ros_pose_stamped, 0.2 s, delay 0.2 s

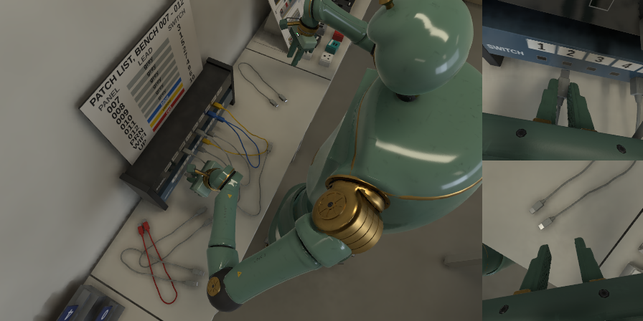R 375 -340 175, 17 18 -97, 70 -71 -1, 33. L 490 213 81, 71 1 -71, 0 -100 -1, 14. Base. Camera 165 437 998, 21 -35 -91, -88 -47 -2
right_pose: {position: {x: 0.3754, y: -0.3395, z: 0.1753}, orientation: {x: -0.918, y: -0.376, z: -0.112, w: 0.052}}
right_gripper: {position: 0.0327}
left_pose: {position: {x: 0.4903, y: 0.2129, z: 0.0811}, orientation: {x: -0.923, y: 0.003, z: -0.384, w: 0.006}}
left_gripper: {position: 0.0137}
base: {forward: 0.0000, left: 0.0000, turn_left: 0.000}

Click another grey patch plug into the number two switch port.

right_pose: {position: {x: 0.3753, y: -0.3396, z: 0.1752}, orientation: {x: -0.918, y: -0.376, z: -0.112, w: 0.052}}
left_pose: {position: {x: 0.4939, y: 0.2116, z: 0.0806}, orientation: {x: -0.923, y: 0.004, z: -0.384, w: 0.006}}
left_gripper: {position: 0.0000}
